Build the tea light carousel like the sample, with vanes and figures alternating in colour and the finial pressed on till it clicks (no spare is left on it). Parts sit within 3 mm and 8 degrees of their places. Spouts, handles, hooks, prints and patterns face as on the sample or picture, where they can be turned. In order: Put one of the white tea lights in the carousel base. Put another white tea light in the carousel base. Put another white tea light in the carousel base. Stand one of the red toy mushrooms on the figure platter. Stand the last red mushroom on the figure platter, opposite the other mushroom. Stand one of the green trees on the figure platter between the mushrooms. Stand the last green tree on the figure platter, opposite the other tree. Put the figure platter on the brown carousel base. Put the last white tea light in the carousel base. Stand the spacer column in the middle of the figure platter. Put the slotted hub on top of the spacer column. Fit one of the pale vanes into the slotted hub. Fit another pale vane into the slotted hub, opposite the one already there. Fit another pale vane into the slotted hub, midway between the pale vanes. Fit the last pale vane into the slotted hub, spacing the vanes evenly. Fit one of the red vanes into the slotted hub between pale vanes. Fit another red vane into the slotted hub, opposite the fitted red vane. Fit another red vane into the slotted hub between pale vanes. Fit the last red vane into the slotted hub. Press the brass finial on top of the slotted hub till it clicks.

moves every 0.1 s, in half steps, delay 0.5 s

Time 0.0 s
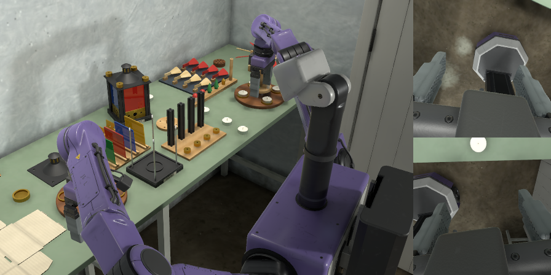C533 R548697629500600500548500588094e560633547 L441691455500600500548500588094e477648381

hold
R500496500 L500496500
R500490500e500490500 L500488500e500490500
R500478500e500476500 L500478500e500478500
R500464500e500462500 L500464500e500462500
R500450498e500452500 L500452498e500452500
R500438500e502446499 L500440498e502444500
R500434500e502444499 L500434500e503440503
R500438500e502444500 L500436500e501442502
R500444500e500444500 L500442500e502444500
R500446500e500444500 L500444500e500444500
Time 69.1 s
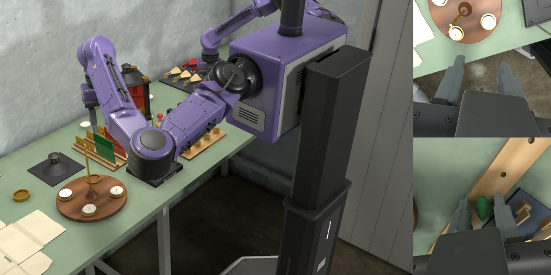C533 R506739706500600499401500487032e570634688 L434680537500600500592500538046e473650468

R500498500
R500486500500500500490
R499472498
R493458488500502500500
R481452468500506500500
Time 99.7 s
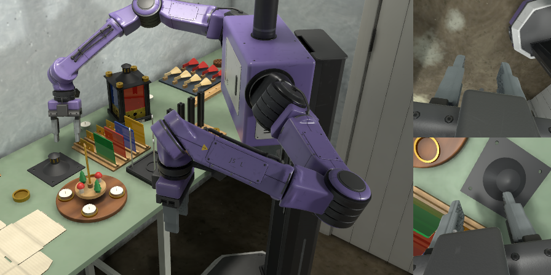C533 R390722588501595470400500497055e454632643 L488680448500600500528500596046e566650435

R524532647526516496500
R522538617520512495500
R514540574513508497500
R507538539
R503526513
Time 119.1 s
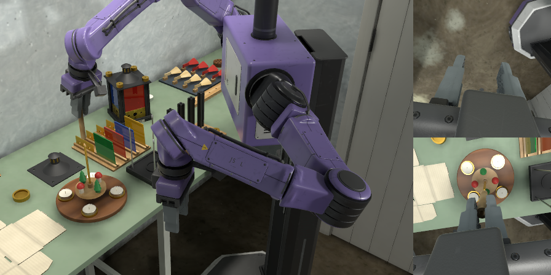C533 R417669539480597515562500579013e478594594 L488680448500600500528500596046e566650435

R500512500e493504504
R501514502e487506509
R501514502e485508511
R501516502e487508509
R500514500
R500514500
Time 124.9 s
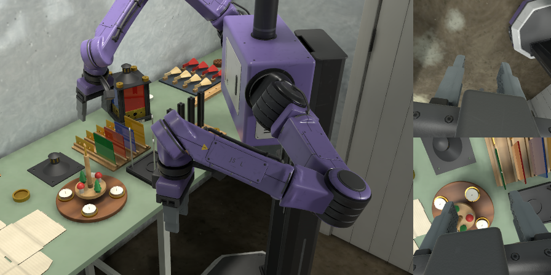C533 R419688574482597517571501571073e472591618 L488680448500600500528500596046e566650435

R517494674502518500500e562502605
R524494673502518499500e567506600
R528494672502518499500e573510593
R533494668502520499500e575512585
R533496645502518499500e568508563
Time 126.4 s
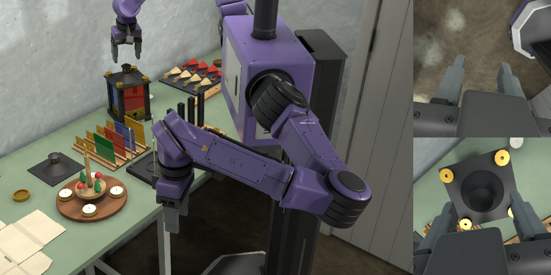C533 R432685668490597522591500541073e501577651 L488680447500600500528500596046e566650435

R596494642502518499500e496508515
R602496640500518498500e489512518
R605496637500520498500e482514522
R610496634500518498500e478520528
R613494630500518498500e477524533
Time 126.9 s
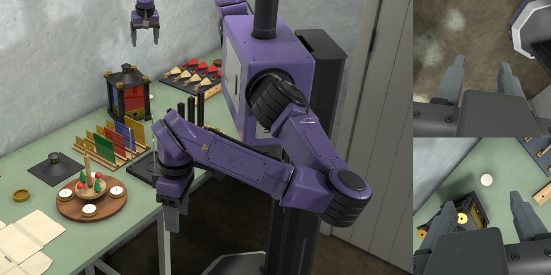C533 R445683697492597523596501529073e503576649 L488680448500600500528500596046e566650435

R618498627500518498500e473532541
R618502625502518500500e472540551
R618512625502518500500e470552562
R618522625502518499500e471566573
R617536623500518498500e476580585
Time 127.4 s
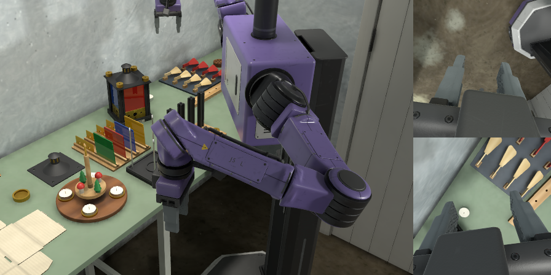C533 R465682725496597524599500516073e502578653 L488680448500600500528500596046e566650435

R614550618500518498500e489594592
R609568613500516498500e512600598
R601588606500514500500e525612597
R592610594500514500500e534622593
R580630581500512500500e541632583
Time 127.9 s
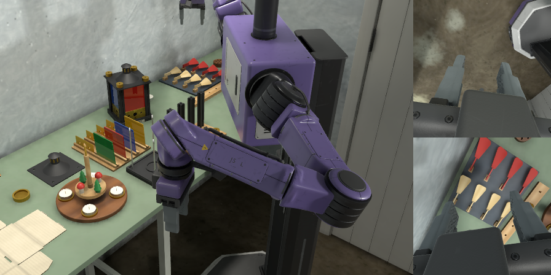C533 R488683751499597525600501503073e497586664 L488680448500600500528500596046e566650435

R562648563502510500500
R548658547
R532654529502506500500
R519640515
R509608506
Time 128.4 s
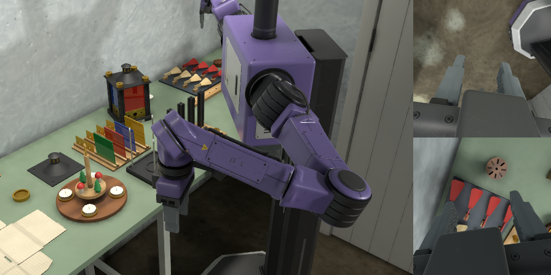C533 R509698774501597524600500493073e498607683 L488680448500600500528500596046e566650435

R502576500
R500542498500500500500
hold
hold
hold
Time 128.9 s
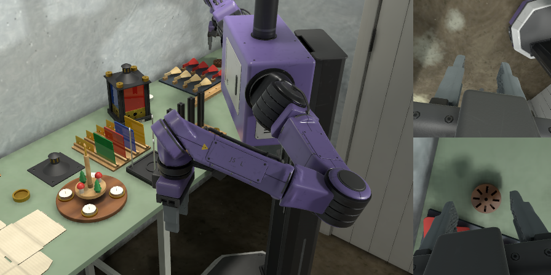C533 R517728783503597525599500489073e507633695 L488680448500600500528500596046e566650435

R500502500
R500510498
R501520496
R501534496
R503540497
R502536499
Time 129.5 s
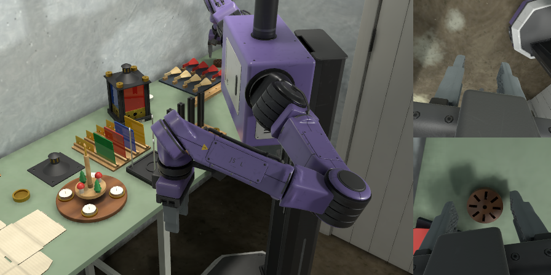C533 R517735783503597525599500488073e511640696 L488680448500600500528500596046e566650435

R500524500
hold
R500506500500500500478
hold
R500500500
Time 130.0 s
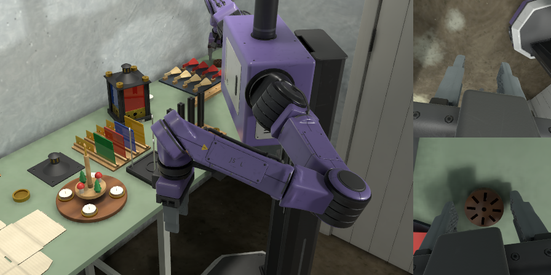C533 R517740782503597524599500488073e513645697 L488680448500600500528500596046e566650435

hold
R500498500500500500494
R500486500
R498468500
R495436495
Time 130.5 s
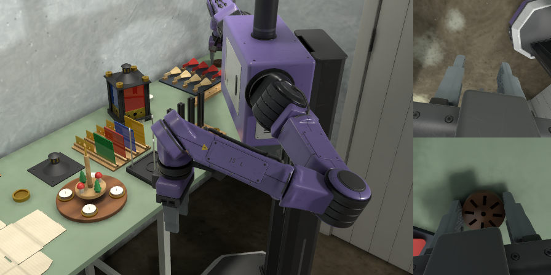C533 R517742782503597525599500488055e514646697 L488680448500600500528500596046e566650435

R493404488500496500500
R484374473500492500500
R474356456500488500500e440360462
R459356434500484500500e442348444
R448366414498480500500
R436386397498474500500
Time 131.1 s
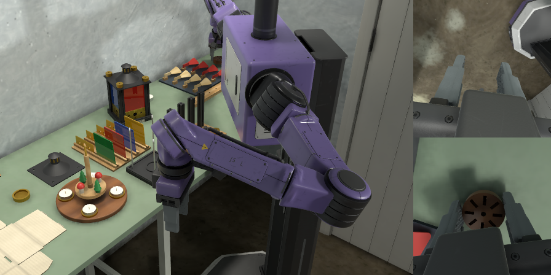C533 R517737782503597525599500488055e511642696 L488680448500600500528500596046e566650435

R427404382498470500500
R419424372498466500500
R415440367498464500500
R412456362498462500500
R410466359498462500500
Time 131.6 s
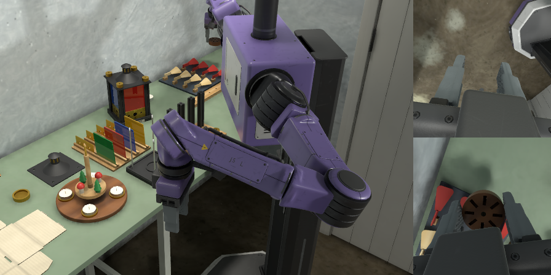C533 R510710771500597526600500498055e500615688 L488680448500600500528500596046e566650435

R409476357498462500500
R407484356496462499500
R409490355496460499500
R409492355498460500500
R412494353498460500500e500466405
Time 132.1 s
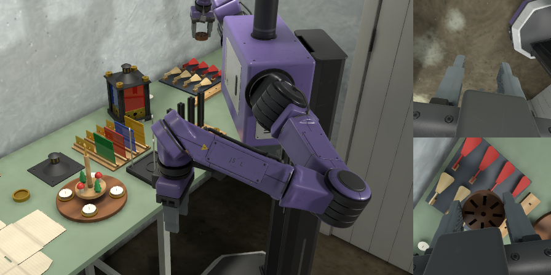C533 R494695745494597525598500522055e494591668 L488680448500600500528500596046e566650435

R414494352498462500500e502472403
R417494351498462500500e506476404
R419494349498460501500e512480406
R421494350498460501500e516484405
R423494348498460501500e520490408
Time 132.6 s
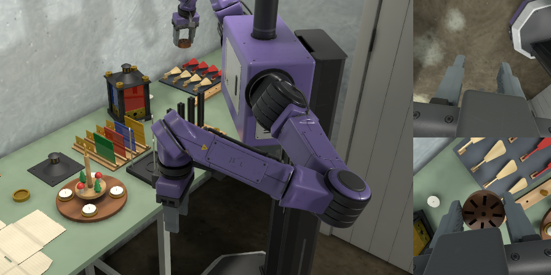C533 R476692716488597523589500546055e493580648 L488680448500600500528500596046e566650435

R426494347498460500500
R427494343498460500500
R431494342498460500500
R433494342498460501500
R436492341498462501500
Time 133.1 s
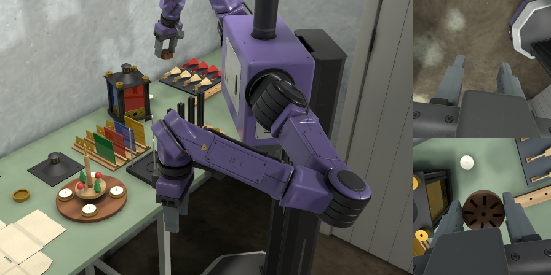C533 R461691686483597519573500568055e494575628 L488680448500600500528500596046e566650435

R438492340498462501500e533504442
R440492338498460500500e533498467
R443494337498460500500e528492495
R445492335498460500500e518492509
R448492334498460501500e507494514
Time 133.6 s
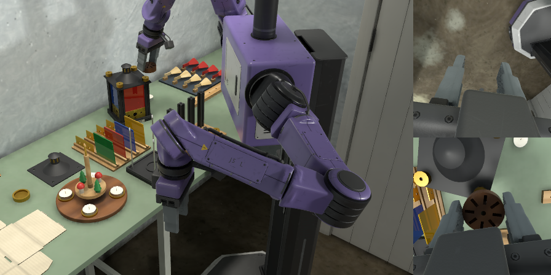C533 R447690654479597514553499585055e499575609 L487680448500600500528500596046e566650435

R450490332498460501500e494496517
R453490331498460501500e481500518
R453490331498462501500e469504517
R453490331498462501500e457510516
R455490331498462501500e446516511
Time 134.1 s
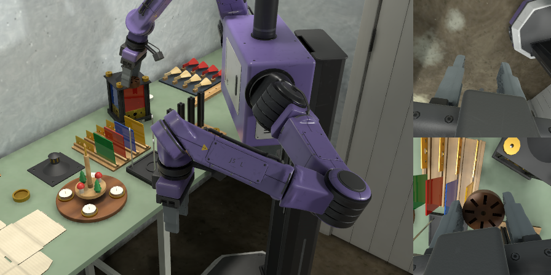C533 R437689622477597508529499596055e505575601 L488680448500600500528500596046e566650435

R455490331498460501500e439524505
R455488331496460501500e434532500
R455488331498462501500e434542485
R456490334498462501500e431550480
R456494340498464501500e431558470
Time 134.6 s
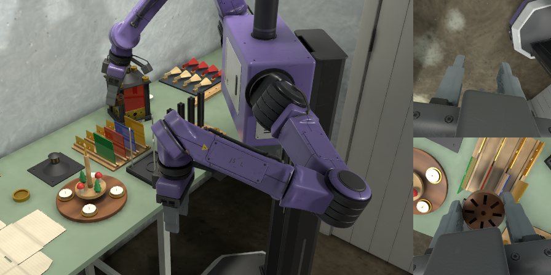C533 R428687589475597502502499600055e502576603 L488680448500600500528500596046e566650435

R464504361498468501500e438560470
R471514389498476501500e442558475
R481524429498484501500e455546489
R489528464e468532498
R495520486
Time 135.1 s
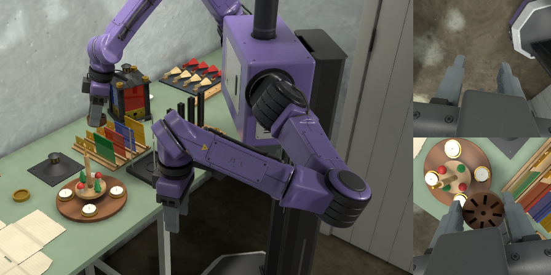C533 R420686556476597495476499597055e489582601 L488680448500600500528500596046e566650435

hold
hold
hold
R498502500
R498504500500496500500
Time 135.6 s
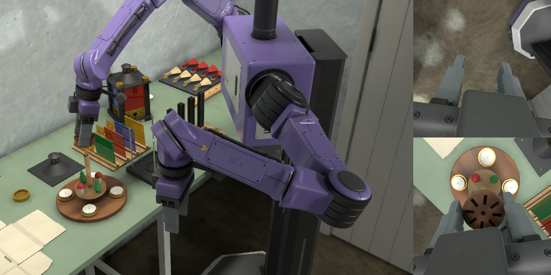C533 R416690538477597491462500593055e478593596 L487680447500600500528500596046e566650435

R498508500500494500500
R498510500
R500512500
R500512502
R500514500
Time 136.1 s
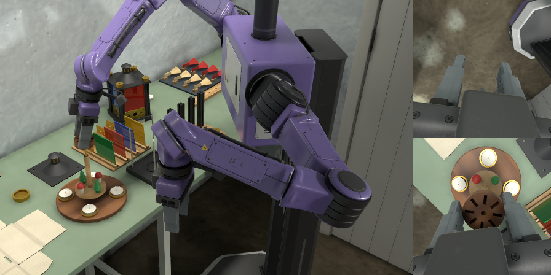C533 R416691538477597491462500593055e477594596 L488680448500600500528500596046e566650435

R500514500
R500514500
R500514500
R500514500
R500514500
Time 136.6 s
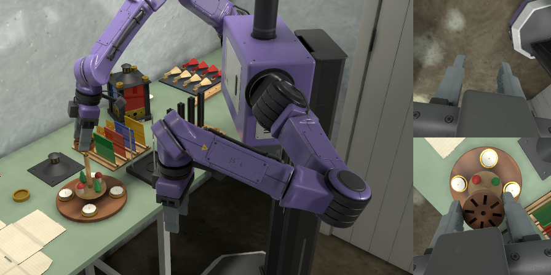C533 R416693538477597490460500592055e476595596 L488680448500600500528500596046e566650435

R500514500
R500514500
R500514500
R500514500
R500514500
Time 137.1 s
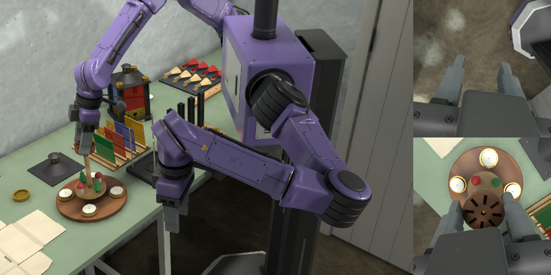C533 R416696538477597490460500592055e475596595 L488680448500600500528500596046e566650435

R500514500e491508504
R500514500e488510507
R500514500e485510511
R500512500
R500500500e502500499
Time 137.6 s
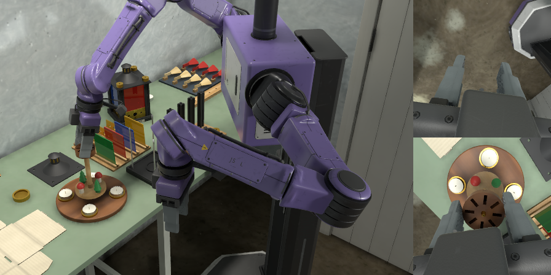C533 R416699538477597490460500592055e475598594 L488680448500600500528500596046e566650435

hold
hold
hold
hold
hold
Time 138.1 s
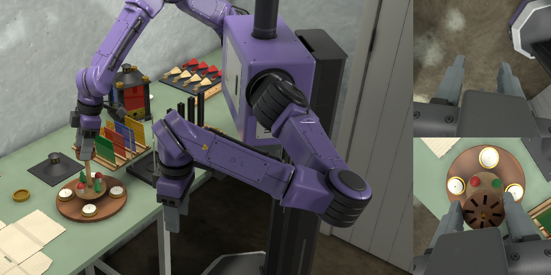C533 R416701538477597490460500592055e473599595 L488680448500600500528500596046e566650435

R500500500500498500511
hold
hold
hold
R500496500
R500486500
